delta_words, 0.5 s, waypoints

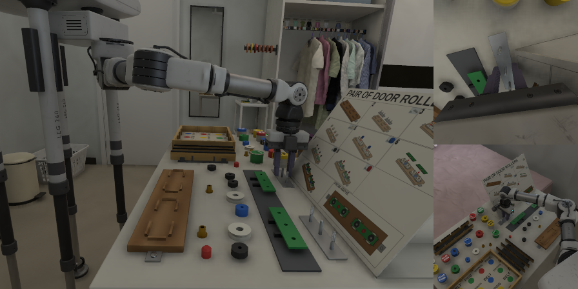R 203 253 697, 0 100 -1, 100 0 3, 26. Base. Camera 274, 1 25 97, 100 -4 0

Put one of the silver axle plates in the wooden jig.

R right 0 close 26 B500500500
